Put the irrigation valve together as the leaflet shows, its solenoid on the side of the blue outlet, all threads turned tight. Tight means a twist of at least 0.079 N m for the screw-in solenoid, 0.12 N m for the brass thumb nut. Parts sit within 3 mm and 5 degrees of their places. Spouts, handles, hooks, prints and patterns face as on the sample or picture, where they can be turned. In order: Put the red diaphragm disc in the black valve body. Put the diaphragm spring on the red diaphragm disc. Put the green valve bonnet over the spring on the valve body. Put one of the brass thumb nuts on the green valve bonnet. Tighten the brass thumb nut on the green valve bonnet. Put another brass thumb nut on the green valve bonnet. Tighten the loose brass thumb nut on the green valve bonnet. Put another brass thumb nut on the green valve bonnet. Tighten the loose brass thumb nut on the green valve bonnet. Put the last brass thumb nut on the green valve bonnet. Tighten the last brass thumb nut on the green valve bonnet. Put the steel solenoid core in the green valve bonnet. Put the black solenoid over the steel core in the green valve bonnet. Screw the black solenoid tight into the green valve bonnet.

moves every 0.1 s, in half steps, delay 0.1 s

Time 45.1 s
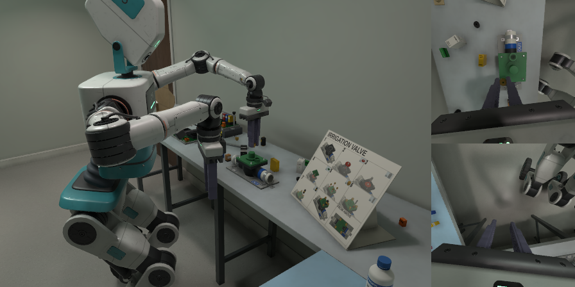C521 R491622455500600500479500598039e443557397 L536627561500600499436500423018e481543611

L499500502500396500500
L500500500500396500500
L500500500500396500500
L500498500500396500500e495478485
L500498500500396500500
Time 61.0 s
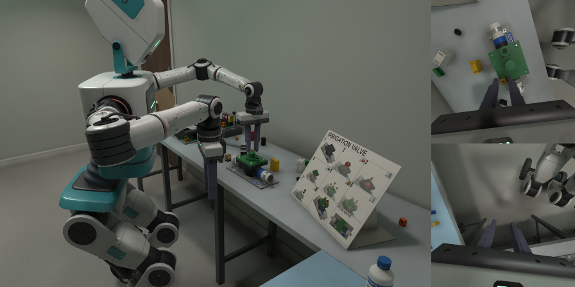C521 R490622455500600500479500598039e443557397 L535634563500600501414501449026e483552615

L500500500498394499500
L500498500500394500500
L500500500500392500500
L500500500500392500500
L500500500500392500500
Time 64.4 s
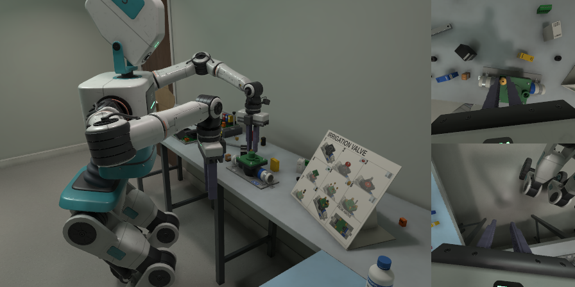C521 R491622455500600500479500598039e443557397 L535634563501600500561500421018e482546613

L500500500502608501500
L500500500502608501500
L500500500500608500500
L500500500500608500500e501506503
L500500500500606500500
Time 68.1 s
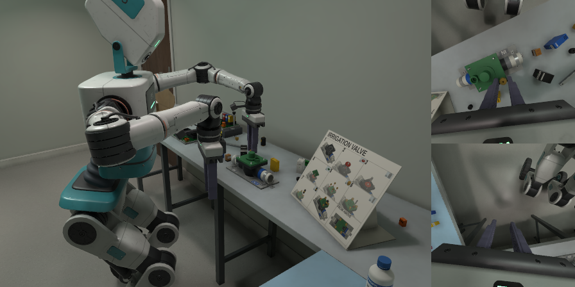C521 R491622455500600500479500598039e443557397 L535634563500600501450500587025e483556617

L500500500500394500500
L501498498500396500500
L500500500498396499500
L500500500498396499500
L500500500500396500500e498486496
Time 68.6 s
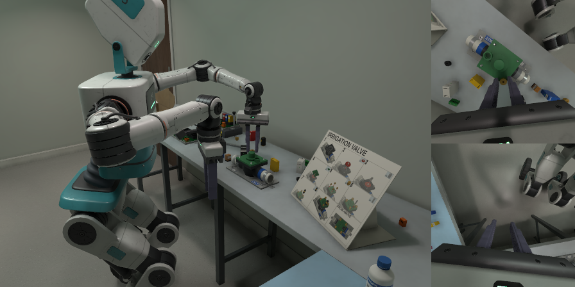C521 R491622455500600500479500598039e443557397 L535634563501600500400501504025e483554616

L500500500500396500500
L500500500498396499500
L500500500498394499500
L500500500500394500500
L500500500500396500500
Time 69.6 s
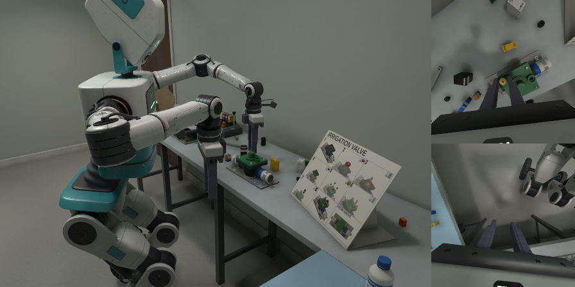C521 R491622455500600500479500598039e443557397 L535634563500600500540500408025e482547613

L500500500500440500500
L500500500500480500500
hold
L500500500500500500485
hold
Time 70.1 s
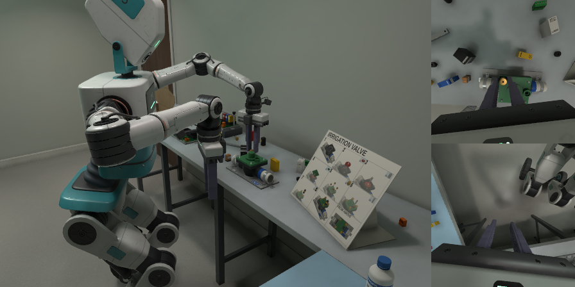C521 R490622455500600500479500598039e443557397 L535634563500600500570500429025e482546613

hold
hold
hold
hold
L500500500500508500500
L500500500500542500500
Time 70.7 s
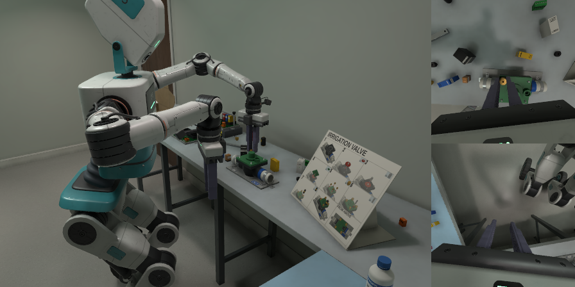C521 R490622455500600500479500598039e443557397 L535634563500600500570500428018e482546613

L500500500500578500500
L500500500500594500500
L500500500500598500500e501506503
L500500500500598500500
L500500500500598500500
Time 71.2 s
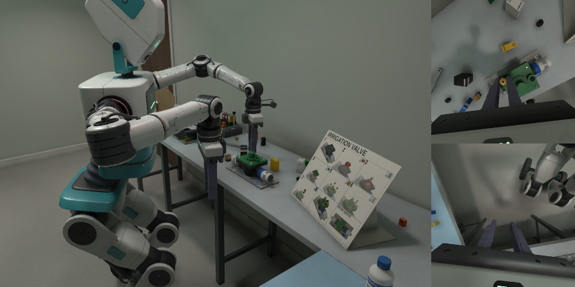C521 R490622455500600500479500598039e443557397 L535634563500600500499500400018e482549614

L500500500503598499500
L500500500503596499500
L500500500500596500500
L500500500500598500500
L500500500500598500500
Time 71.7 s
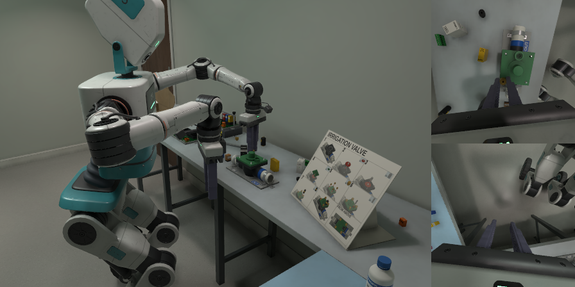C521 R491622455500600500479500598039e443557397 L535634563501600500419501441018e483552616

L500500500502598501500e500502500
L500500500502598501500
L500500500502596501500
L500500500500596500500
L500500500500598500500
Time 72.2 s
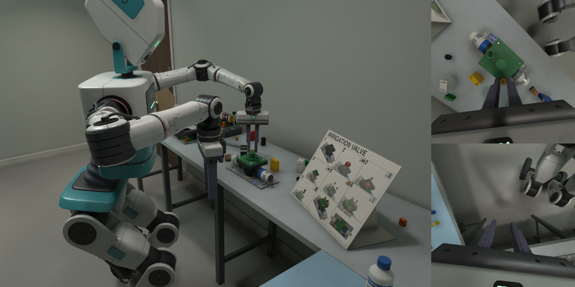C521 R491622455500600500479500598039e443557397 L535634563501600501405500531018e483555616

L500500500500598500500
L500500500502590501500
L500500500502556501500
L498500499500520500500
hold
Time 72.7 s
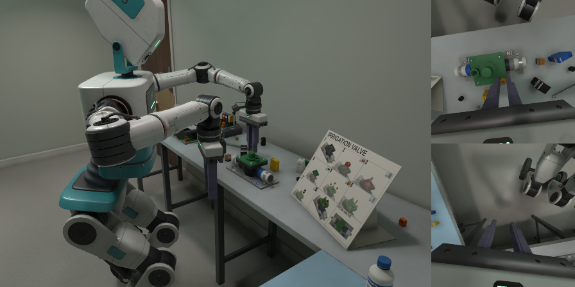C521 R491622455500600500479500598039e443557397 L535634563501600501448500585018e483556617

hold
L500500500500532500500
L500500500500558500500
L500500500500542500500
L500500500500516500500
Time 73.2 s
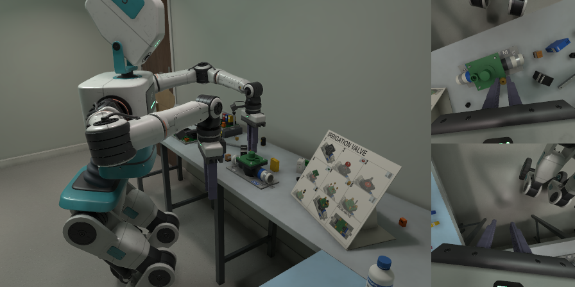C521 R490622455500600500479500598039e443557397 L535634563501600500471500596018e483557617

hold
hold
L500500500500502500510
L500500500500502500507e499490497
Le499490497
hold
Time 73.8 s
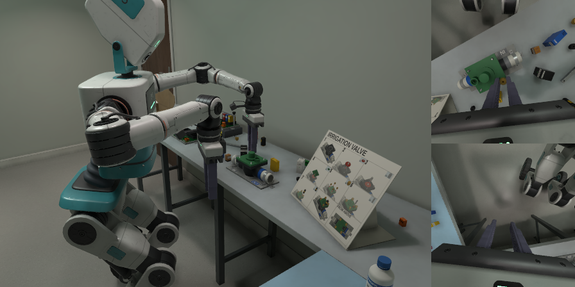C521 R490622455500600500479500598039e443557397 L535634563501600500474500597028e483556617

L500490500
L501472503
L497454522500500500514
L494444553
L491454580
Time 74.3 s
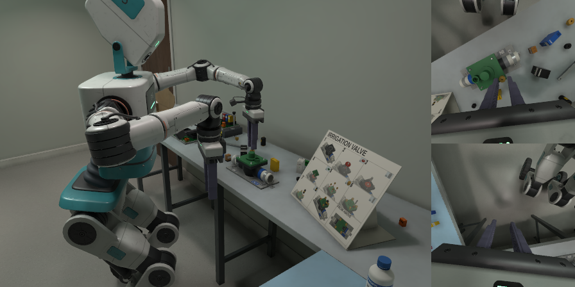C521 R491622455500600500479500598039e443557397 L534627567501600500475500597025e480552622

L490478596
L489496605
L488502609
L488500609
L489500608
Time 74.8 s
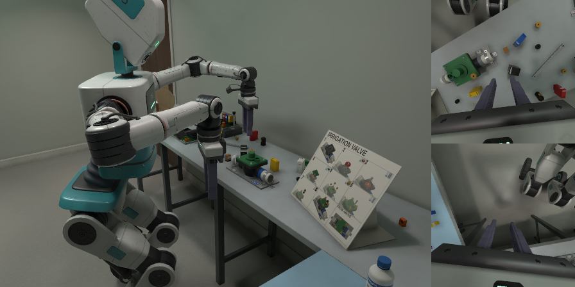C521 R490622455500600500479500598039e443557397 L531622595501600500475500597039e468553640

L489500605e456502545
L488500607e460500539
L489498608
L489500608
L488502607
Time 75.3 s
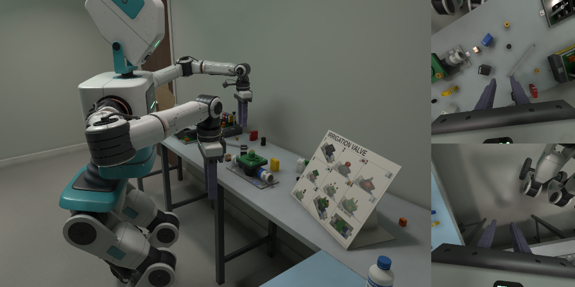C521 R491622455500600500479500598039e443557397 L528622625501600500475501597039e456555652

L488502607
L490516603
L491538594
L493564572
L498586544e501522503
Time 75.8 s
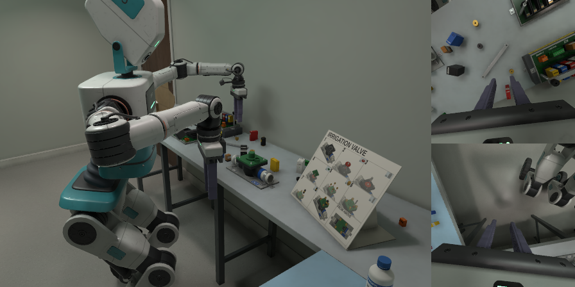C521 R490622455500600500479500598039e443557397 L526628653501600500475500597039e450560657

L500586522
L500562507
L500536500
L501514498
L500504500
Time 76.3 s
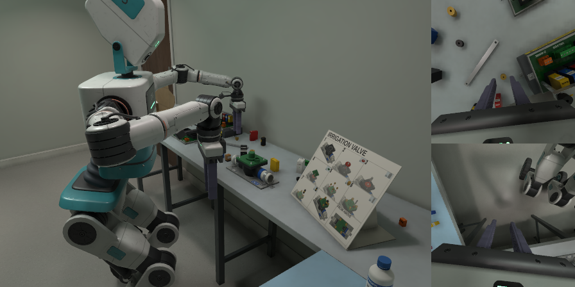C521 R490622455500600500479500598039e443557397 L525645657500600500475500597039e451564656

hold
hold
hold
L500510500
L500522500501500503500
L499534502
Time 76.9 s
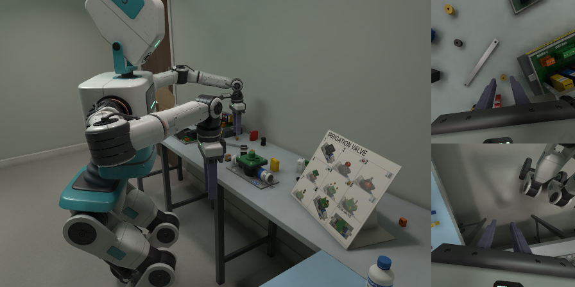C521 R490622455500600500479500598039e443557397 L525648657500600500475500597039e452565656

L499540502500500500500
L499532502
L500522500
hold
hold
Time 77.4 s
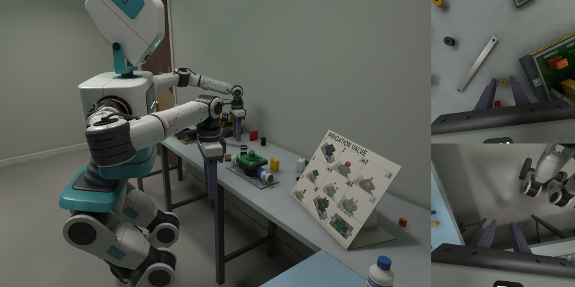C521 R491622455500600500479500598039e443557397 L525655657500600500475500597039e453568655

L500500500500500500475
hold
hold
hold
hold
hold
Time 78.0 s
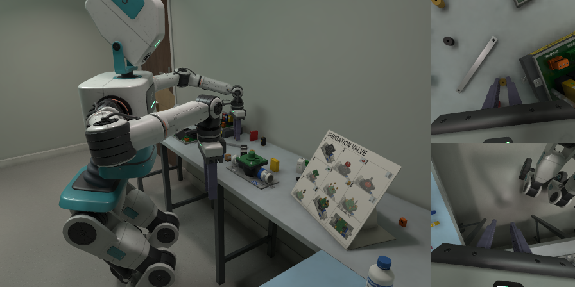C521 R490622455500600500479500598039e443557397 L525655657500600500475500597019e453568655

hold
L500500500500500500495
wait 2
L500482500
L500462500
L501434496
L501414491500498500500
L501406477500494500500
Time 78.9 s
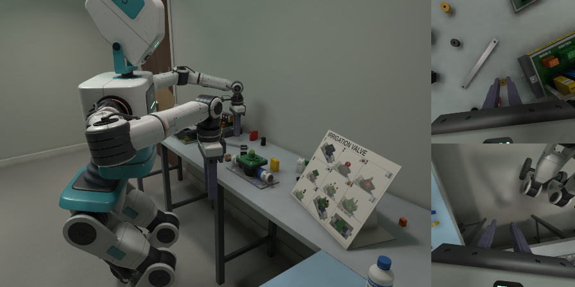C521 R491622455500600500479500598039e443557397 L525644657500600500474500597019e451563657

L502410461499486502500
L505424441499480502500e508468491
L504440424500478500500e512468489
L505460412500478500500
L506478403499478502500
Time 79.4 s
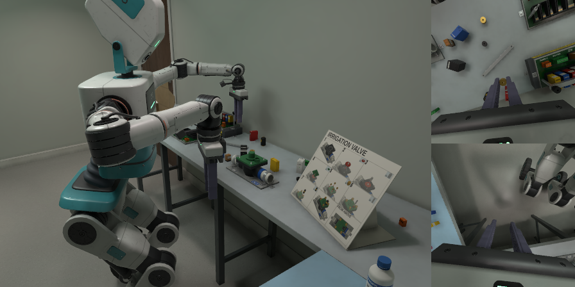C521 R491622455500600500479500598039e443557397 L526623641500600501459499591019e453555654

L506490399499478502500
L506498399500478500500
L506502399498476499500
L506502399498476499500e536486466
L506500399500478500500e538482460
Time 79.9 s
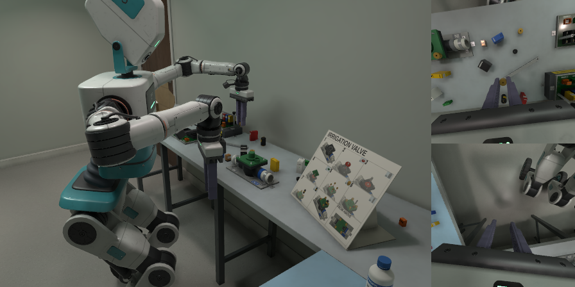C521 R490622455500600500479500598039e443557397 L528622613500600501440499580019e462552646

L506498399500478500500
L506500399497476501500
L506500399497476501500
L506500399498476499500
L506500399498478499500
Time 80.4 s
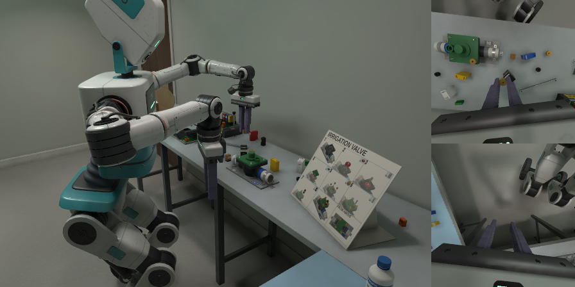C521 R491622455500600500479500598039e443557397 L529621585499600501424499565019e474550632

L508500400500478500500e538492431
L508500400500476500500e534488426
L506500399499476497500
L505500401499478497500
L506506403498478499500
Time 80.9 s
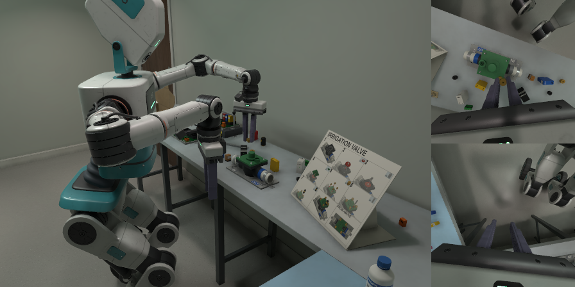C521 R490622455500600500479500598039e443557397 L531622557500600501411499546019e483548611

L506512411498478499500
L504520443500482500500
L502526475500486500500
L502520494498492499500
hold
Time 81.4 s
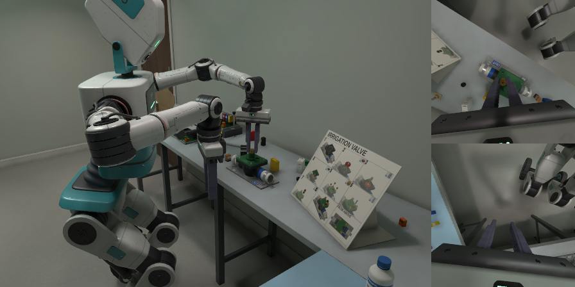C521 R491622455500600500479500598039e443557397 L532626540499600501405499530019e486551599

hold
L500500500
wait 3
L498504496
L497510491
L496512488
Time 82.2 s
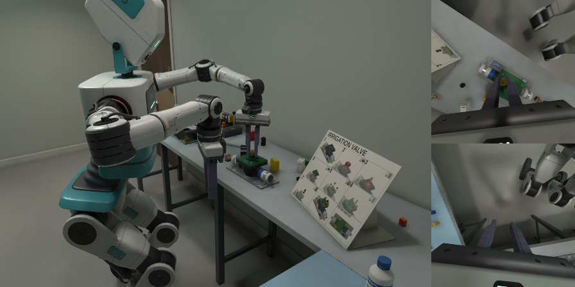C521 R490622455500600500479500598039e443557397 L531628539500600500405500530019e487552599

L495510490
L497512493
L499516497
L500518500
L500518500
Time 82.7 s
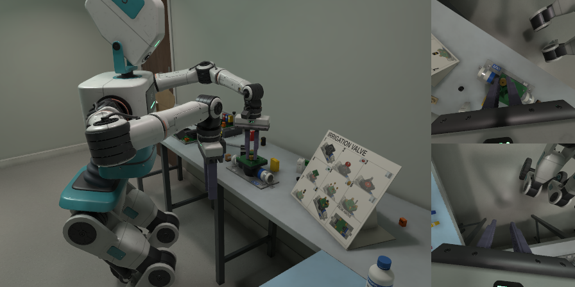C521 R491622455500600500479500598039e443557397 L531632538500600501405500530019e487554598

L500518500
L500516500
hold
hold
hold
L500502500500538500500
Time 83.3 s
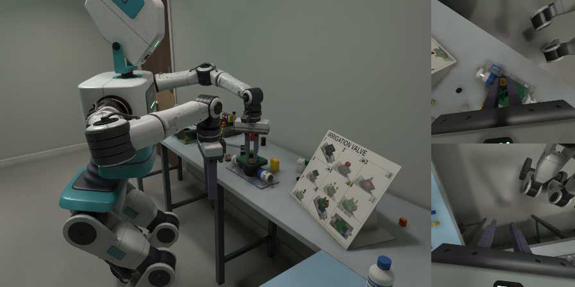C521 R490622455500600500479500598039e443557397 L531635538500600501405500530019e487555598

L500502500500578500500
L500502500499590502500
L500502500499584502510
L500502500500552500507
L500502500500518500500
